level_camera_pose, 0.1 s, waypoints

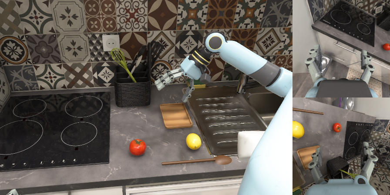R 90 472 724, -58 81 -12, -78 -59 -20, 104. L -375 545 341, -25 55 80, 88 -21 42, 104. Camera 718, 0 56 83, 100 -1 0
R522618431442581488422441480104 L406636335475555580588479542104

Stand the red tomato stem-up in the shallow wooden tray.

R519619429440579488420440497104 L406636335475554580588479542104
